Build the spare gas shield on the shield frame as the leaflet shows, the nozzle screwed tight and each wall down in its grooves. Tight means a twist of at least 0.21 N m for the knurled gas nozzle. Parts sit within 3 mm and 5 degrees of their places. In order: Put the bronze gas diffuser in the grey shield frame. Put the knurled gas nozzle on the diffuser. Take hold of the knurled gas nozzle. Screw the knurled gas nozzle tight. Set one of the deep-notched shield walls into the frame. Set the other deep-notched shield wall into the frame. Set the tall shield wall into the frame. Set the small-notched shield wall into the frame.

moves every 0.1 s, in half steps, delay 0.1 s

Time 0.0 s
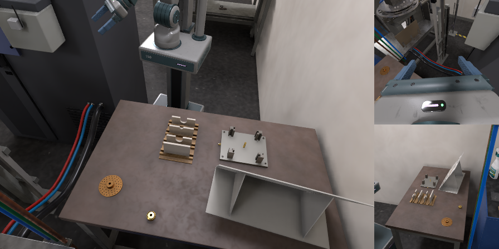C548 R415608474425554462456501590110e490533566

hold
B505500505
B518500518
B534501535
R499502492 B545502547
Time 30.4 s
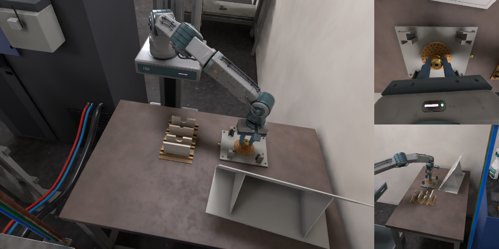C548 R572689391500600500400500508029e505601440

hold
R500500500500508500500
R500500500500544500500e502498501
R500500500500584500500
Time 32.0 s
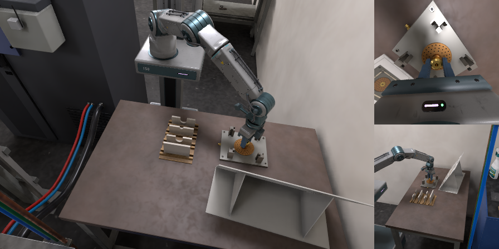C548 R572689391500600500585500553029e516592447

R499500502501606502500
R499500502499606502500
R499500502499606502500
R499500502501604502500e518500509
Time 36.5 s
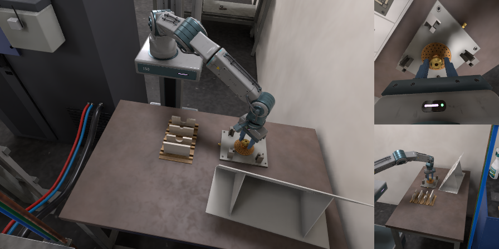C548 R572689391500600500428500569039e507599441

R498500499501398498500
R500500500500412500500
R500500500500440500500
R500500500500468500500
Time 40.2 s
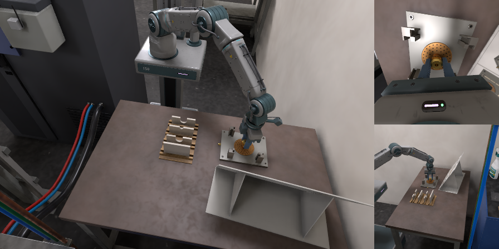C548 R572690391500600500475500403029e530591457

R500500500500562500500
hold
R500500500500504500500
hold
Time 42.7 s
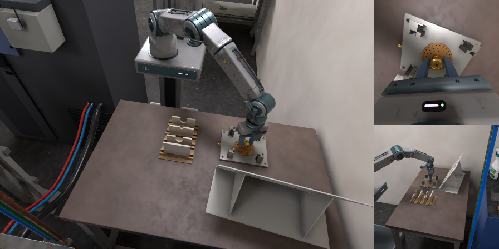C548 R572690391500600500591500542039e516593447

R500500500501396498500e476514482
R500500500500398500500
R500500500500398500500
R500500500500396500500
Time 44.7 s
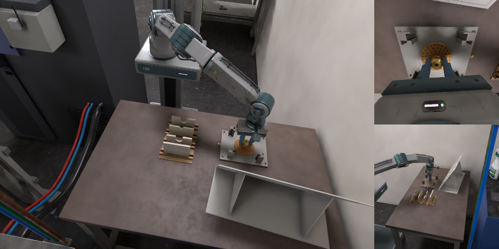C548 R572690391500600500400500508029e505602439

R500500500500508500500
R500500500500544500500
R500500500500584500500
R500500500500602500500
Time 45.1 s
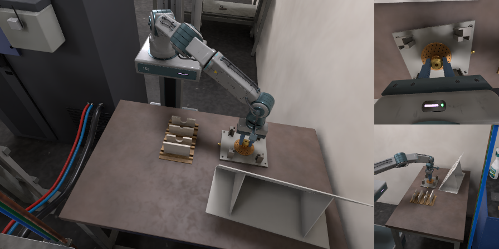C548 R572690391500600500408500540029e506600440

R500500500499606502500
R500500500499606502500e512490508
R500500500499606502500
R500500500499606502500
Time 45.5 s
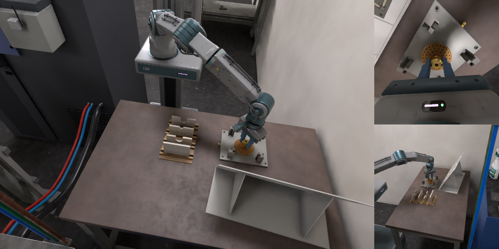C548 R572690391500600500473500596029e509598442

R500500500499606502500
R500500500499604502500
R500500500499604502500
R500500500499606502500
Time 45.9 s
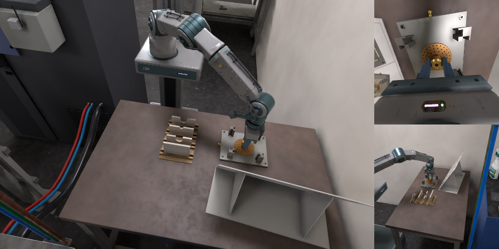C548 R572690391500600500549500587029e513595445

R500500500499606502500
R500500500499606502500
R500500500499606502500e516494511
R500500500499606502500
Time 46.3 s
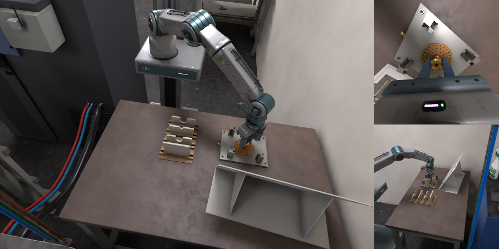C548 R572690391500600500597500526029e517593447

R500500500499606502500
R500500500499606502500
R500500500499606502500
R500500500499606502500
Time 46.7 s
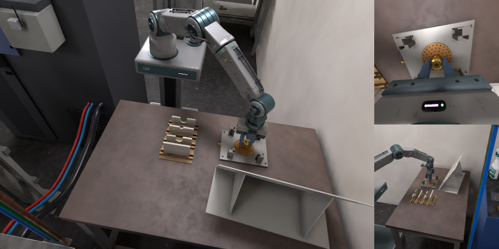C548 R572690391501600500586499449029e521591451

R500500500501606502500
R499500502501604502500
R500500500501604502500
R500500500501606502500
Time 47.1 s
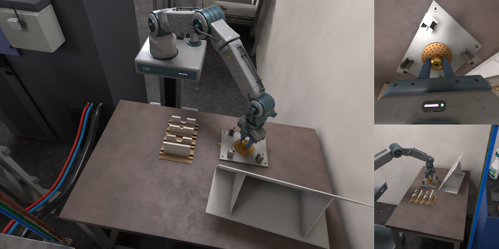C548 R572690391501600500534500406029e526590454

R500500500501606502500
R500500500501606502500
R500500500499598502500e516504509
R500500500499562502500
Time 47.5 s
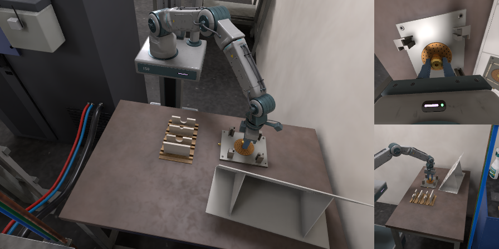C548 R572690391500600500453500412029e530591457

hold
hold
R500500500500500500500
R500500500500500500510
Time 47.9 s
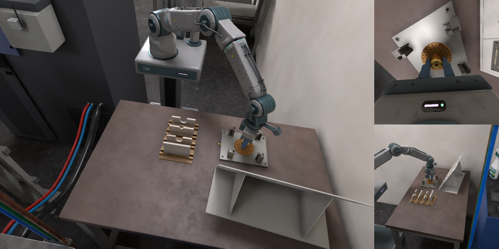C548 R572690391500600500449500414029e531591457

hold
hold
hold
R498500499500494500500
R498500499500458500500
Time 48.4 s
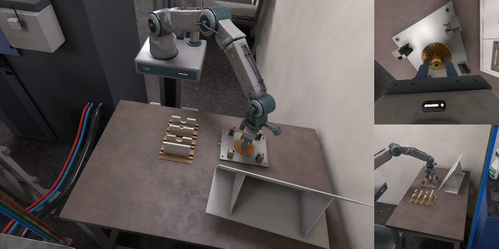C548 R572690391500600500451500413039e531591457

R498500499500418500500
R498500499501400498500
R500500500501398498500
R500500500501396498500
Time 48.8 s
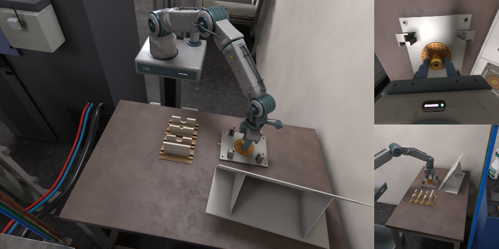C548 R572690391500600500516500401039e527591454

R501498502501396498500
R499500502500398500500
R500500500500398500500
R500500500502396501500
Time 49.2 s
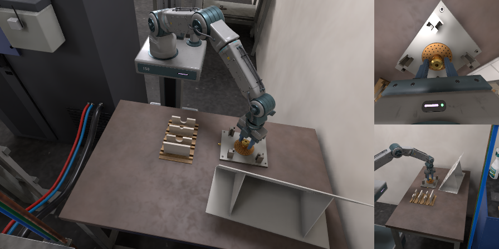C548 R572690391500600500581500441039e523591452

R500498500502396499500
R500498500501398498500
R498500499501398498500
R500500500501396498500e476510482
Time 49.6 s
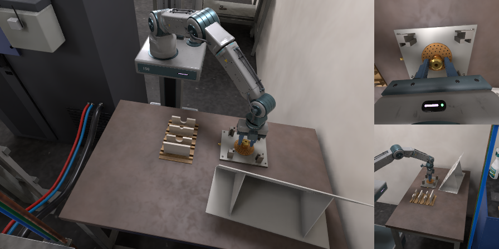C548 R572690391500600500600500505039e518592449

R498500499500396500500
R499500502500398500500
R501500502501398498500
R500500500501398498500
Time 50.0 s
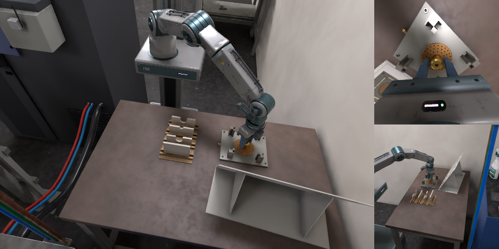C548 R572690391500600500560500580039e514594446

R498500499500396500500
R500500500500396500500
R500500500501398498500
R498498499501398498500e479514486
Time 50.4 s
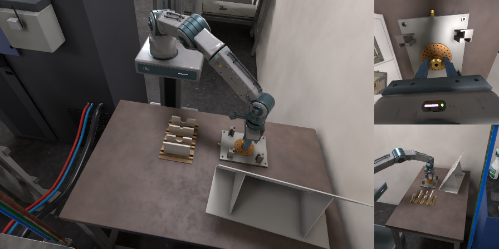C548 R572690391500600500488500599039e510597443

R500498500500396500500
R500500500500396500500
R502500501501398498500
R498500499501398498500
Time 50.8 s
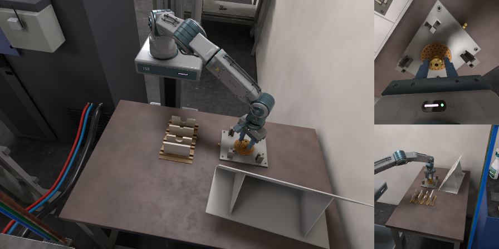C548 R572690391500600500428500569039e507600441

R498500499500402500500
R500500500500426500500
R500500500500454500500e492512493
R499500502500480500500
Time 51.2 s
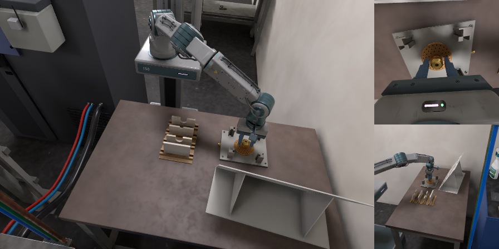C548 R572690391500600500401500514039e505602439

R500500500500494500500
hold
R500500500500500500461
hold
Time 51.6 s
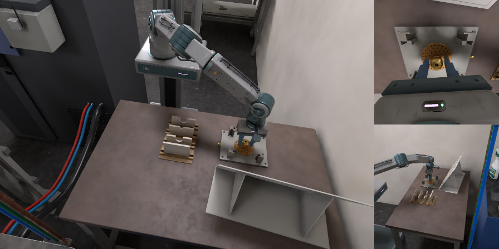C548 R572690391499600500400499508030e505603439

hold
hold
R500500500500508500500
R500500500500544500500
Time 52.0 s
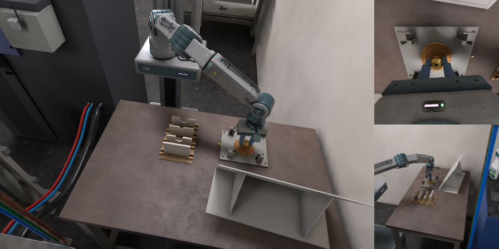C548 R572690391499600500401499514030e505602439

R500500500500582500500
R500500500500600500500
R500500500500602500500
R500500500499602502500
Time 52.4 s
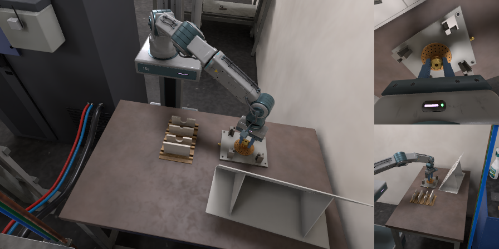C548 R572690391500600500436500577030e507599441

R500500500499602502500
R500500500499602502500e514490508
R500500500499602502500
R500500500499604502500
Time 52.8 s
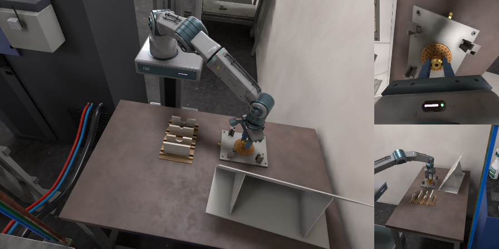C548 R572690391500600500507500600030e510597443

R500500500499604502500
R500500500499602502500
R500500500499602502500
R500500500499602502500
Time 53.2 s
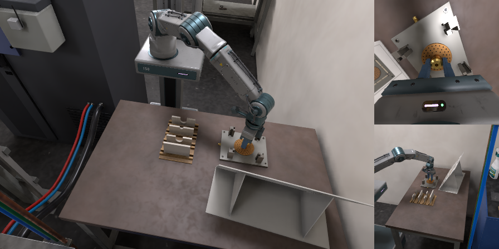C548 R572690391500600500575500566030e514594446

R500500500499602502500
R500500500499604502500e516496509
R500500500499604502500
R500500500501602502500
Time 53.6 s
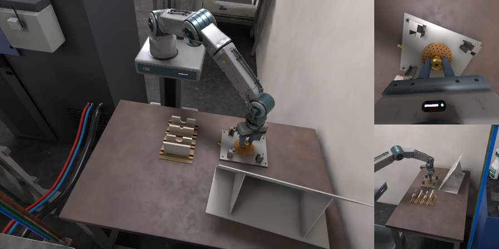C548 R572690391500600500600500505030e518592448

R500500500501602502500
R500500500499602502500
R500502500499602504500
R500502500499602504500
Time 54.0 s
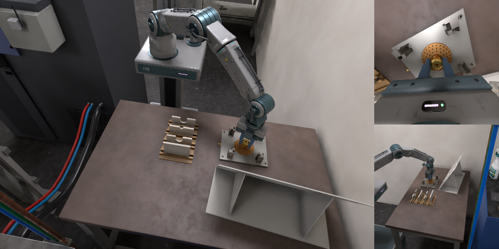C548 R572690391500600500568500427030e523591452

R500500500501604502500
R500502500501604502500
R500502500499600502500
R500502500499582502500
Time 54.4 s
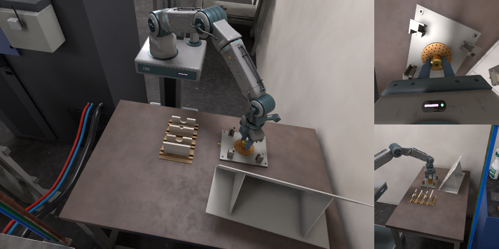C548 R572690391500600500501500400030e528591455

R500502500500564500500
R500502500500550500500
R500502500500538500500
R498500501501522502500
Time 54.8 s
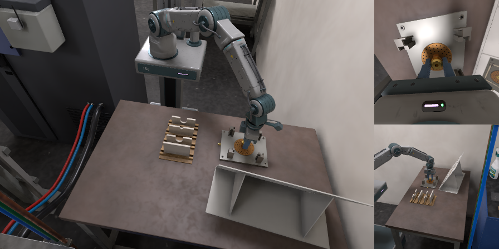C548 R572690391500600500471500404030e530591457

R498500501
hold
hold
R498500499500518500500
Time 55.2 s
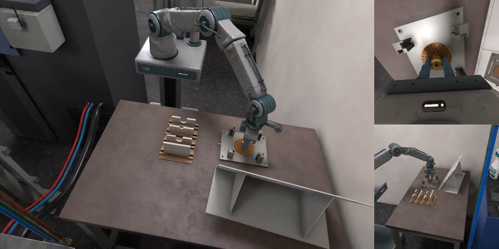C548 R572690391499600500467500406030e530591457

R498500499500534500500
R498500499500526500500
hold
hold
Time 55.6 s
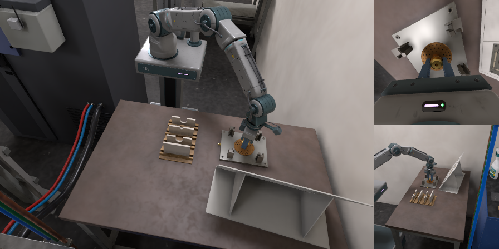C548 R572690391500600500454500411029e531591457

R500500500500518500500
R500500500500534500500
R500500500500526500500
R498500499500512500500
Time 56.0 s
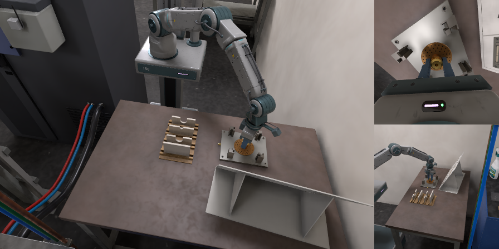C548 R572690391500600500442500419029e532591458

hold
hold
R498500499500504500510
R498500499500504500507
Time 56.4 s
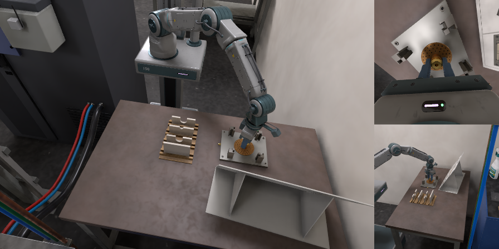C548 R572690391500600500441500420039e532591458

hold
R501500502
R501500502500500500511
R502498501
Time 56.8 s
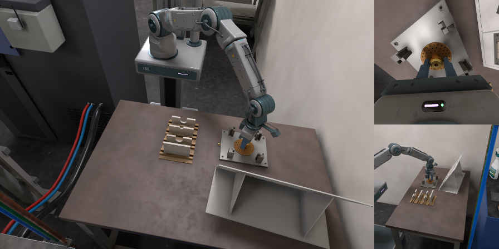C548 R572690391500600500440500420047e532591458

hold
hold
R498486501
R496462501
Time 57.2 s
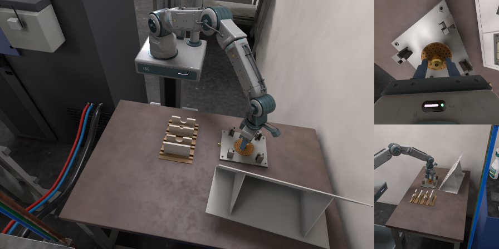C548 R572688391500600500440500420047e532590458

R481446507495496494500e471440512
R455444518491490487500
R427458529488486478500
R413480535485484473500
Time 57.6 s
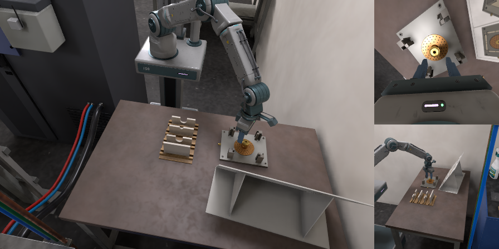C548 R561678396512599493447500415047e522573462

R406496537485482473485
R405502541486480471500
R408502542488482471500
R413500539490482472500e357474489
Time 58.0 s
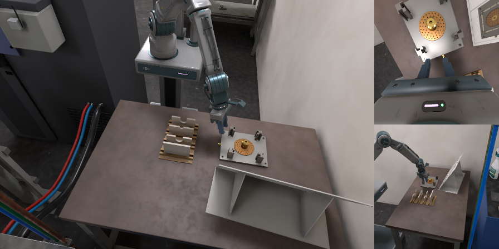C548 R541678404533593485459500409032e495559463

R418500536490482472500e353490490
R421500535491484472500e346504492
R421498535491484472500e342518497
R416498536492482471500e335530508
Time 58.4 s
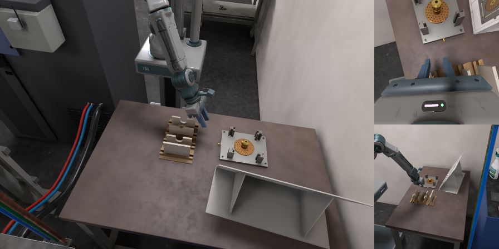C548 R523678412552584484470500404032e463559462

R411498539493482469500e332542519
R418496536494484471500e352546527
R433496530495486476500e387540531
R456500521497490482500e431528521
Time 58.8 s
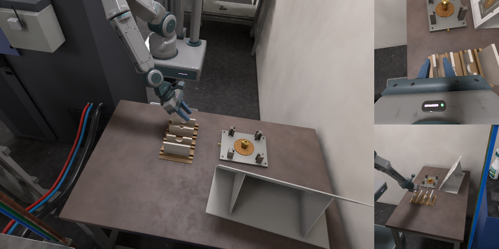C548 R507678420569571487481500402032e432567468

R474502511499494489500e465516513
R488502505e484508506
R495500503501498498500e493502502
hold
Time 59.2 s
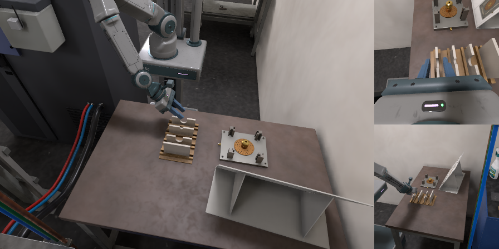C548 R505678421572569488483500401032e427569470

hold
hold
hold
R496516499
R495534496500502500500
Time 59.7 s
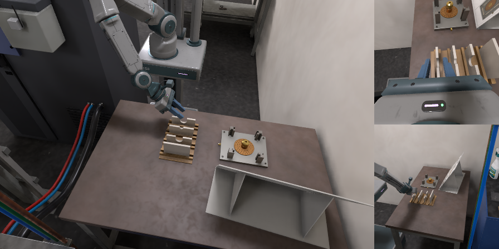C548 R505679421572569488483500401032e427570469

R501544496
R509544498
R510536501
R506524500
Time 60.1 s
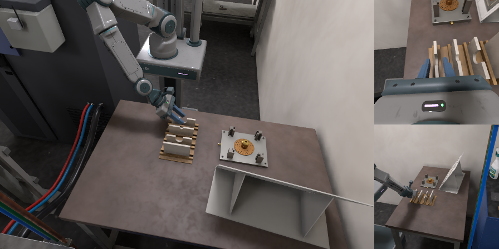C548 R506689421572569488483501402032e423579464

R504514499
R504508499
hold
hold
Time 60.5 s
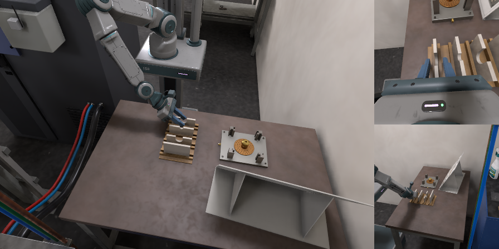C548 R506690420572569488483500402032e423581463

hold
R500498500500500500468
hold
R500500500
hold
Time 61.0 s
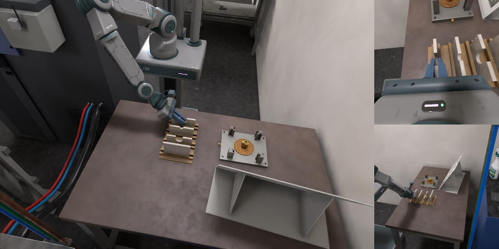C548 R506690420572569488483500402008e423581463

R502486499
R505460497500502500500
R524448490498512499500
R548456479498526499500
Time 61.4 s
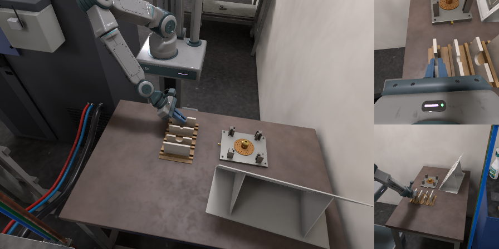C548 R507685420571569486481500402008e425576466

R566472474500536500500
R571482471500538500500
R571486471500538500500e464600466
R571488471500540500500e482608455
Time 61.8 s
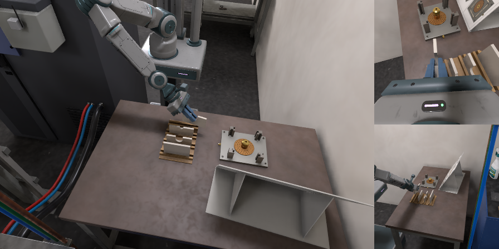C548 R523679413564569467454500411008e420588462

R572488469498540499500
R572486469499540498500
R571486471501540498500
R571488471500540500500
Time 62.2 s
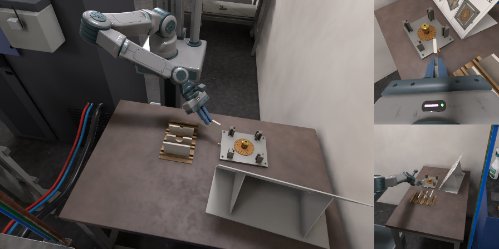C548 R538676407552569449430500429008e427605449

R573490471498540499500
R571490473498540499500
R571490473500540500500
R571488473499538502500e617512464
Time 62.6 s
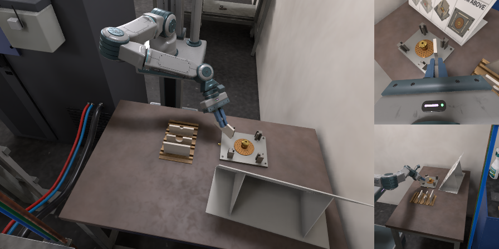C548 R552674401537568437414500449008e449609438

R571488473499538502500
R568488474498540499500
R569490477498540499500
R569490477500538500500
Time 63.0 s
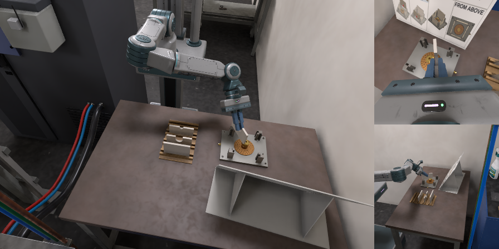C548 R567672395517568429403500477008e474611433

R568488476500538500500e622516505
R568488476500538500500
R562496481498534501500
R551506484498528501500
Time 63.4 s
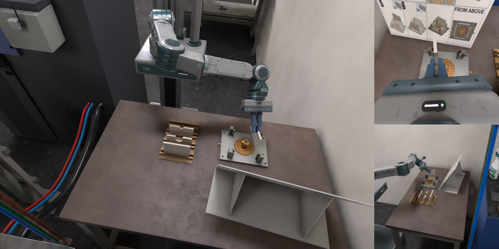C548 R583670389494569427400500508008e500614435

R533514489498520499500
R514518494
R501514498500502500500
R496506499
